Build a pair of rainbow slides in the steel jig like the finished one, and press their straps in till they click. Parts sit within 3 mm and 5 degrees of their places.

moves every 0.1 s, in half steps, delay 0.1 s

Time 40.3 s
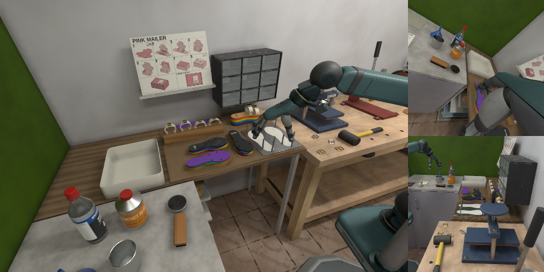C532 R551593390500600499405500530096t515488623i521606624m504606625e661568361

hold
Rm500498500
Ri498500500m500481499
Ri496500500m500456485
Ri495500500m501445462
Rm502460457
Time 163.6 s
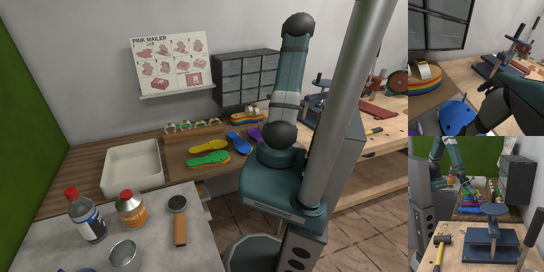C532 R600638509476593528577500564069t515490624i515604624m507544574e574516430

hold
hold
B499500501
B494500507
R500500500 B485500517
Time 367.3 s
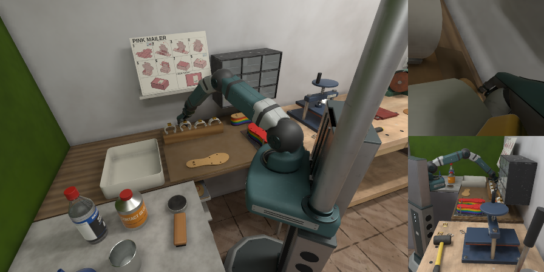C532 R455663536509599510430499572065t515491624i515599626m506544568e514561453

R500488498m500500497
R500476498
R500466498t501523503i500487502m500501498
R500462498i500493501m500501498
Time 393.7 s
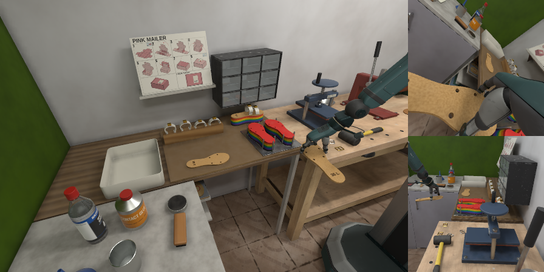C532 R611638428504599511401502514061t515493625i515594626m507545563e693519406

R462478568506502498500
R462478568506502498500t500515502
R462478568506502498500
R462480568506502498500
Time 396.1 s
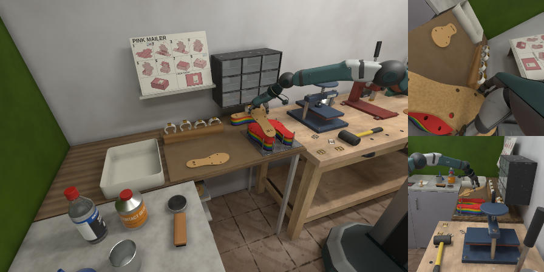C532 R568624500504593536401500511061t515494625i515594626m507545563e669559435

R500504503
R502510506498502501500
R503518508
R503522505497502500500
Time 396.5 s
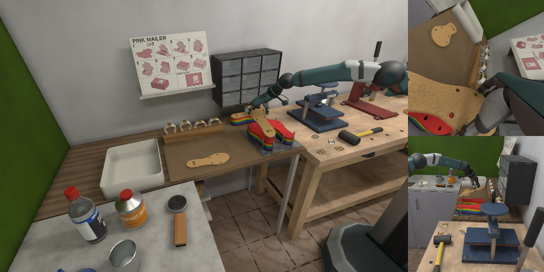C532 R568626501504593536401499512061t515494625i515594626m507545563e669560435

R501526502
R500530500500500500500
R501538502
R501542504503498500500
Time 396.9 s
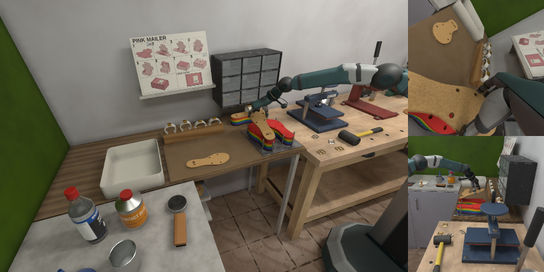C532 R568632501504593535401500513061t515494625i515594626m507545563e668563436

R499546506504496499500
R499552506504496499500
R500552503
R501548502
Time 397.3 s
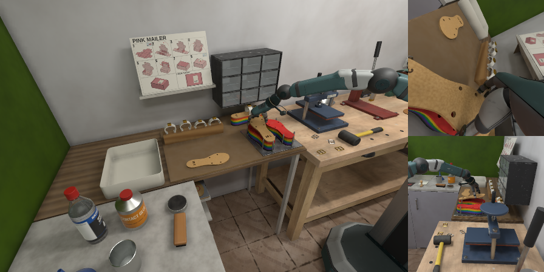C532 R568642502504592538401500510061t515494624i516594626m507545563e666569437

R500534500
R500518500
hold
R501502502
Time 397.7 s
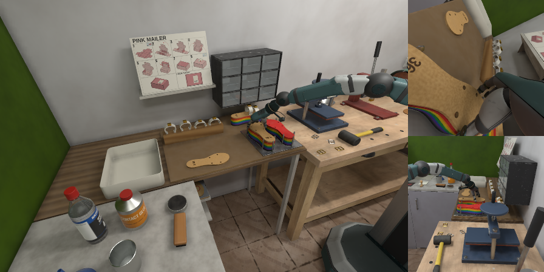C532 R568648502504592538401500510061t514494624i516594626m507545563e666571437

R501500502
hold
Rt503515503i500483502
hold
R502500503
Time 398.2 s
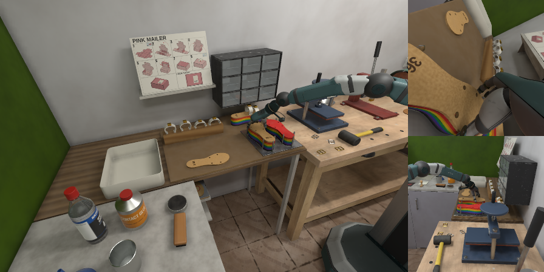C532 R568648502504592538401500510061t514493624i516593627m507545563e666571437

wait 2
R502500503t502508502i500492501
Rt500499500i500499500
Rt500498499i500502500
Rt500497499i500504500
Rt501497499i500506499m500499503
Ri500507498m500499507
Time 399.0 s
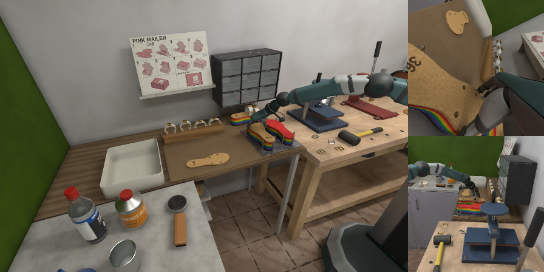C532 R568648502504592538401500510066t514490623i516598626m507545563e666571438

Ri500507498m500498507
Rm500500506
Rm500500504
Ri500501499m500500503
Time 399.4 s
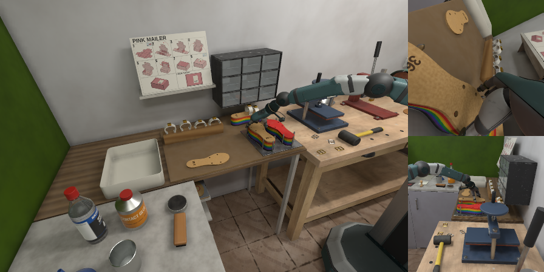C532 R568648503504592538401500510071t515488623i516604624m507543571e666571438

Rm500500502
hold
hold
hold
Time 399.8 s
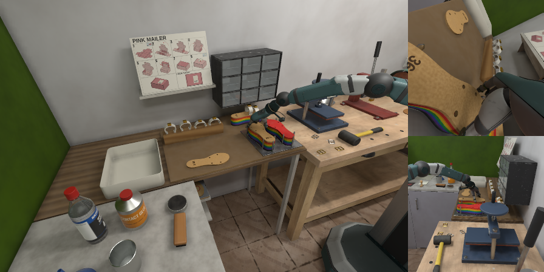C532 R568648503504592538401500510069t515488623i516601625m506543574e666571438

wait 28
R500482500t500501501i499503499
R504464495500496497500
R526458467504482485500
R551462433508468470500
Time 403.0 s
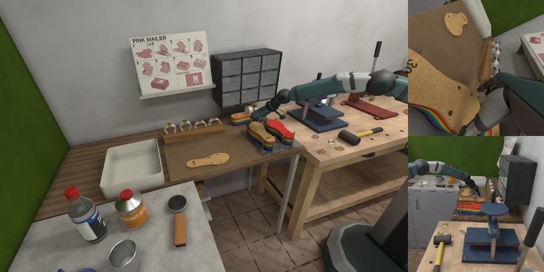C532 R570643500506592540400504505070t515489623i515604624m506543574e667565436

R568468408508454460500
R578474399508446455500
R579482396507444454500
R579488396503442456500
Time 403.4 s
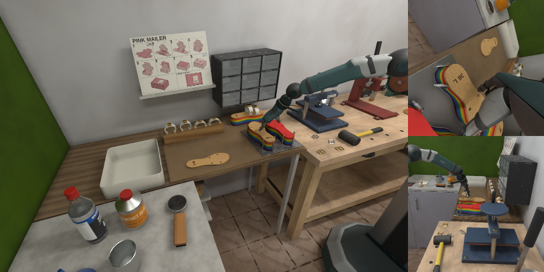C532 R586637480516585550411534471069t515489623i515604624m506543574e673545427

R579492396502440457500
R578496399500436458500
R579498396498434460500
R580502395496432459500
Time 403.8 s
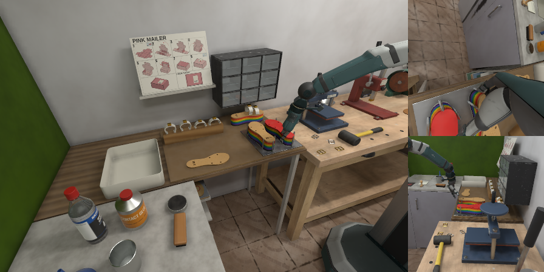C532 R603635459514580559446556437069t515489623i515604624m506543574e678533418

R579502396494430460500
R578504399491430462500
R576506400489430464500
R576506403488430465500
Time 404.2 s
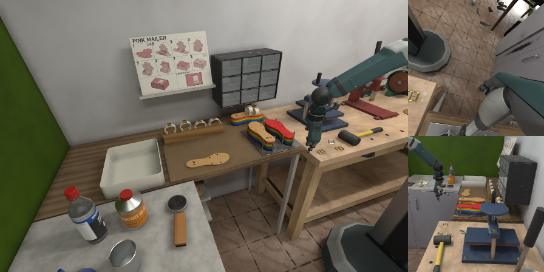C532 R619636438504580559500559420069t515489623i515604624m506543574e683526409

R573508405486430466500
R572508408483430465500
R572508411481430467500
R571508413480430468500
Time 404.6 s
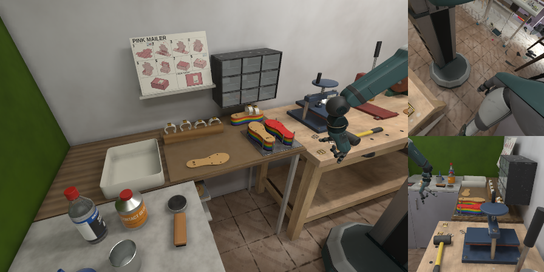C532 R634638417495587549553544428069t515489623i515604624m506543574e685523400

R569510417479430466500
R567510418477432467500
R565510418476432466500
R561510423476434466500
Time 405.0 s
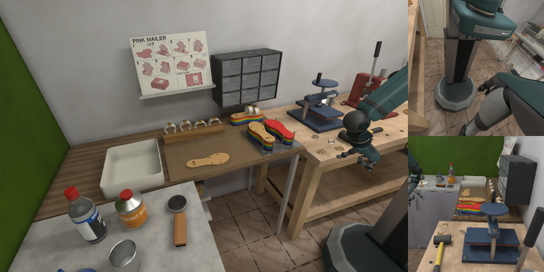C532 R648640398496595532590518460069t515489623i515604624m506543574e685523391

R550508438480446472500
R533506457485462479500
R518504480492480489500
hold
